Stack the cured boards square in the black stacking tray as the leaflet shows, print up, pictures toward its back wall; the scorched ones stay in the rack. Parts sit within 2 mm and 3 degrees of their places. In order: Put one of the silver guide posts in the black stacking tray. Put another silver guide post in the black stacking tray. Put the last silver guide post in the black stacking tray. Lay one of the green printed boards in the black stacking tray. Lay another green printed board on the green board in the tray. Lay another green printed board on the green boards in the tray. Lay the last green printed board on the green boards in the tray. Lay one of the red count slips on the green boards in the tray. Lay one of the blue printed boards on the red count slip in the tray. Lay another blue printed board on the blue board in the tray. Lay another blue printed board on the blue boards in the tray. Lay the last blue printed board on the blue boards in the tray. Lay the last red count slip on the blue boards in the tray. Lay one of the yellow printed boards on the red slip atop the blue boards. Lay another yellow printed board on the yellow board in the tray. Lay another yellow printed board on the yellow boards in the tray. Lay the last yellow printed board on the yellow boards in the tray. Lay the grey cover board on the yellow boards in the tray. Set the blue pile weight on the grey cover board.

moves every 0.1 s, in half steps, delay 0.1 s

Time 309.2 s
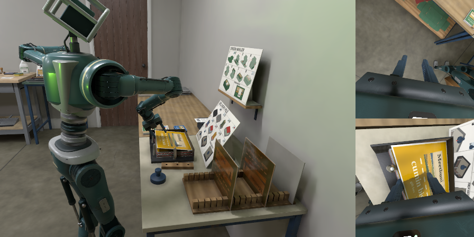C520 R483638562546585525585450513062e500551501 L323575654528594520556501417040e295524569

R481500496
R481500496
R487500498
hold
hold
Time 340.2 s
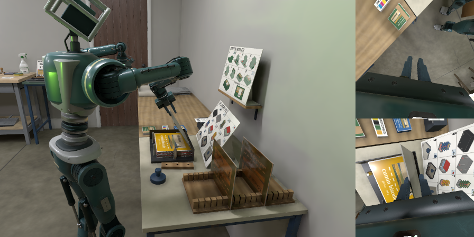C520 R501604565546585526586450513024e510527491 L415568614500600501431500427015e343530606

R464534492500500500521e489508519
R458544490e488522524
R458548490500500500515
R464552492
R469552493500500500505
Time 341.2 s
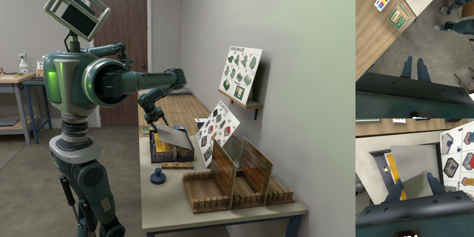C520 R485628562546585526586450513062e504541501 L415568614500600501431500427015e343530606

R490544498
R491536499
R493528500
R491516499e492506509
R485506497
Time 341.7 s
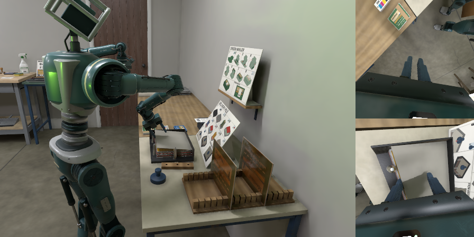C520 R483638562546585526586450513062e501549503 L415568614500600501431500427015e343530606

R481500496
R481498496
R488500496
R496500499
hold
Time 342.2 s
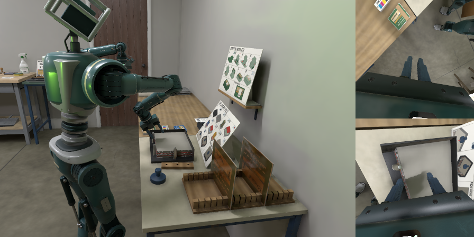C520 R479638561546585526586450513062e500549505 L415568614500600501431500427015e343530606

hold
R503484499
R504464501
R510430502
R514408500497498501493
R514406476489488505500
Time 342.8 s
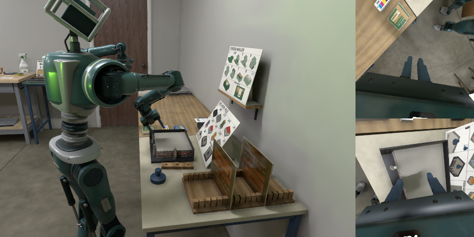C520 R480628561546585526586450513062e501544504 L415568614500600501431500427015e343530606

R512420445479474512500
R510442412469460520500e548430417
R509456389461450524500e552442397
R505468377462444527500e547462387
R504476374466440528500e541476378
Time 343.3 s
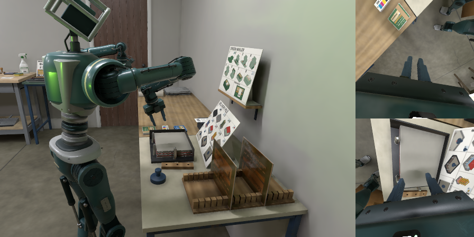C520 R483611542526595515581470550055e513527486 L415568614500600501431500427015e343530606

R506486372471438528500e533486367
R507492371478436528500e521500364
R507506374483436527500
R507518378491438528500e503540356
R507534381495440525500e490562357
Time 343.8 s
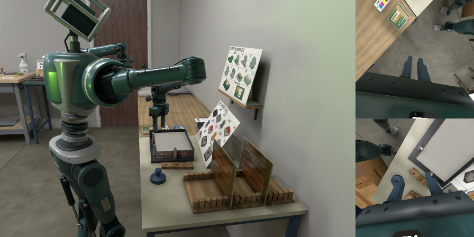C520 R485609509498600502544499590055e520524452 L415568614500600501431500427015e343530606

R508548386497444522500e478568363
R509562392501446520500e467562380
R507570398505450518500e456546394
R508574408506454516500e456536416
R505576419505460513500e465528444
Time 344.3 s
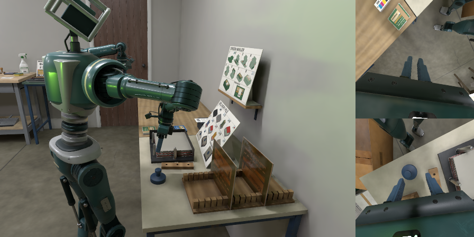C520 R486623481479598497498502600055e514539418 L415568614500600501431500427015e343530606

R504568449503474507500
R502556480502488501500
R501532498
hold
hold
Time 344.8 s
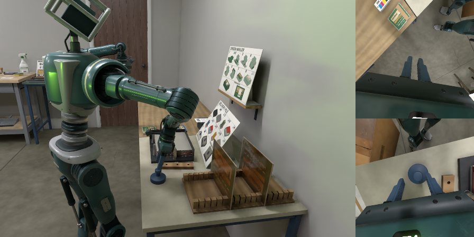C520 R487637472475597495481500598055e510544412 L415568614500600501431500427015e343530606

hold
R500500500
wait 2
R497520508
R495542514e516520533
R495554511e515528535
R497554505e511526530
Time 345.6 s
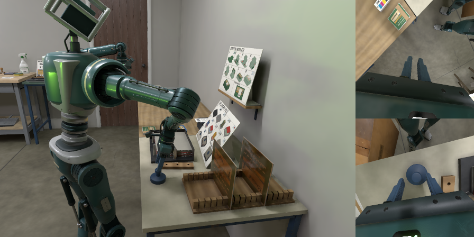C520 R487641474475597495482500598055e512546416 L415568614500600501431500427015e343530606

R499540502e508516520
R500524500e505508513
R501512498 L500500500
hold
R500500500
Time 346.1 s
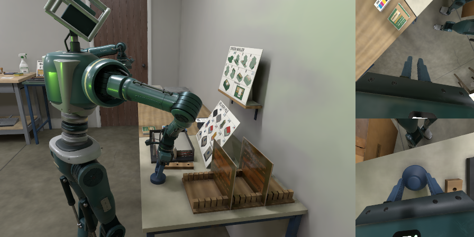C520 R486650474475597495482500598055e514549421 L415568614500600501431500427015e343530606

R500498500500500500460
R500498500500500500460
R500500500500500500460
R500500500500500500460
hold
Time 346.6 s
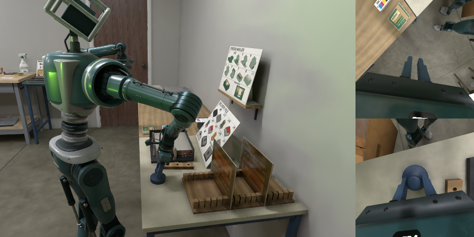C520 R486650474475597495482500598032e514549420 L415568614500600501431500427015e343530606

hold
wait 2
R499484502
R501462503
R502424508
R504396515500502500500
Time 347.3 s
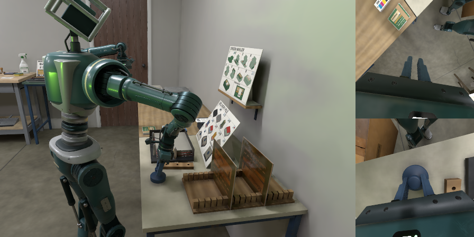C520 R486647475475597495482500598031e514548419 L415568614500600501431500427015e343530606

R509400550500510500500
R514422585500516500500
R517440612502520501500
R520448619502522501500e534492592
R521460621500522500500e532488598
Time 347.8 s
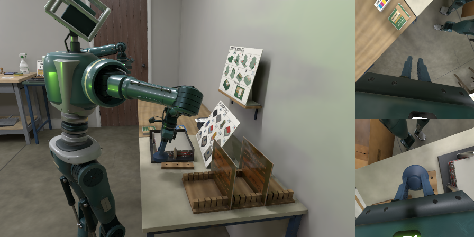C520 R489626490474597497491500600031e516544423 L415568614500600501431500427015e343530606

R521472621500522500500e525492605
R521484624500524500500e516498606
R523490625501524498500e508506605
R522494627503524499500e500504605
R522496627503524499500
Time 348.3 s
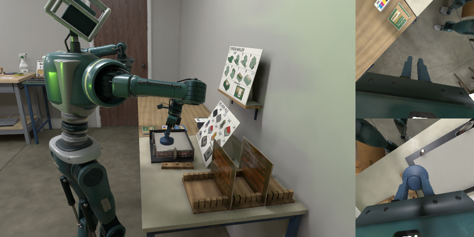C520 R495621521474597502512501599031e521543450 L415568614500600501431500427015e343530606

R524496626501524498500
R523502618501522498500
R516524586503516499500
R511544551503510499500
R506550519
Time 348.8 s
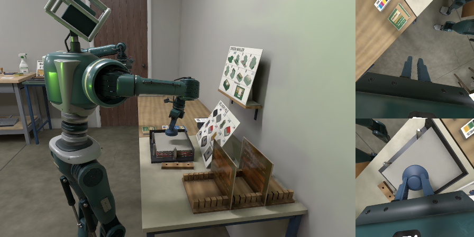C520 R499623552475597508531500595031e517547476 L415568614500600501431500427015e343530606

R504538505500502500500
R503520499
hold
hold
hold
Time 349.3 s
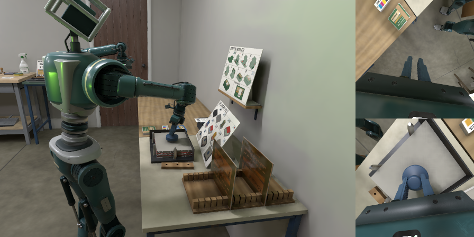C520 R500632555475596508533500594031e515553479 L415568614500600501431500427015e343530606

hold
R499498497
R501502496
R499506494
R499506497
R498506499
R500504500
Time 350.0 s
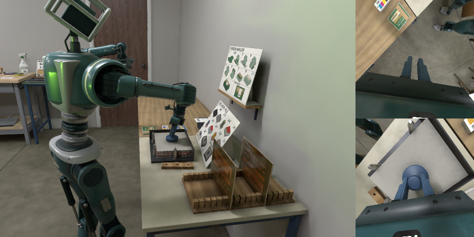C520 R500634554475596509533500594031e515554479 L415568614500600501431500427015e343530606

R500502500
R500500500
hold
hold
hold
R500494500
hold
R500496500
hold
R500494500
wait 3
R500500500500500500524
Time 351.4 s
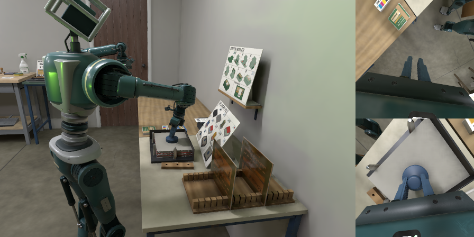C520 R500635554475597508533500594031e515554479 L415568614500600501431500427015e343530606

hold
hold
hold
R499502497
hold
